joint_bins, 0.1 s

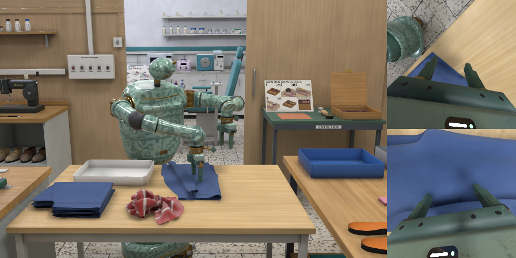R joints 101 18 -104 73 -114 90 -39, 588 -99 824, 1 0 -100, 92 -38 1, 100. L joints 99 32 -82 93 128 -118 6, 540 143 931, 0 -1 -100, 100 -8 0, 65. Torso joints 240. Base. Camera 2015 -1264 1490, -76 61 -23, 63 78 -1

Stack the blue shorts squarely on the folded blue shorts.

128 128 128 127 128 128 128 232 128 128 128 128 128 128 128 150 128 128 128 128
